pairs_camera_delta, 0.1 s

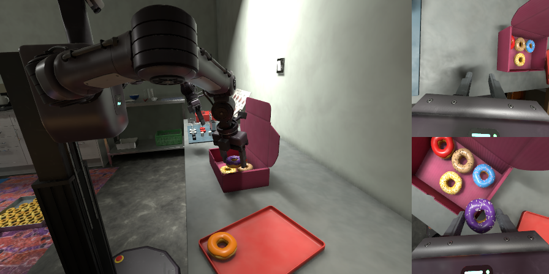R 101 88 698, 23 84 49, 77 16 -62, 65. L -16 -79 1083, 40 91 -5, 8 -9 -99, 35. Base. Camera 431, -6 -95 -31

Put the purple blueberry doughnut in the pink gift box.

R: position x=-12 y=-16 z=+50 rotation rx=-0.1 ry=-1.4 rz=-0.4 grip=-1 | L: position x=+0 y=+0 z=+0 rotation rx=+0.0 ry=+0.0 rz=-0.1 | base forward=+0 left=+0 turn_left=+0.0
